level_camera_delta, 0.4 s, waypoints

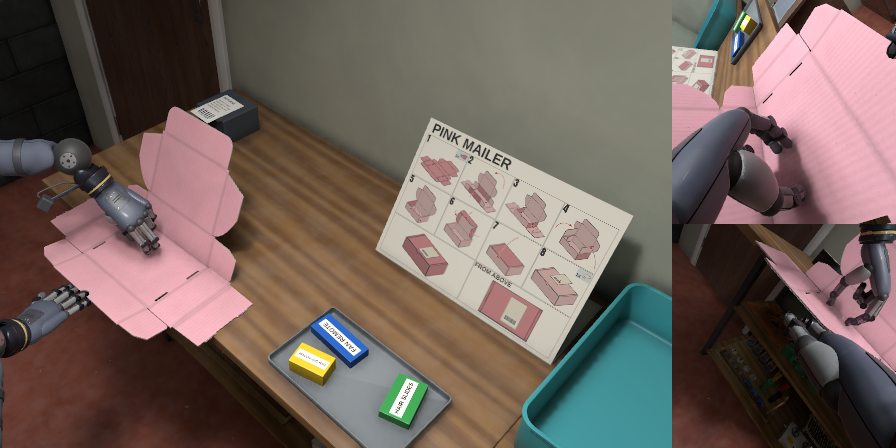R -555 1022 800, 7 97 24, 27 -25 93, 30, tips 56 103 75, 27 144 97, 5 153 102, -19 144 99, -40 123 86. L -419 952 993, 15 98 16, -80 2 60, 45, tips 15 -16 125, 24 -76 125, 6 -77 125, -10 -40 66, -22 -39 60. Base. Camera 1750, 0 67 74, 100 0 0

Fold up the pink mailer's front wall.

R503480505501499500501t501500500i500500500m500501499r502502497l500500500 L498510501500500501502t501500499i501496501m500500500r500500500l500500500 B500500500
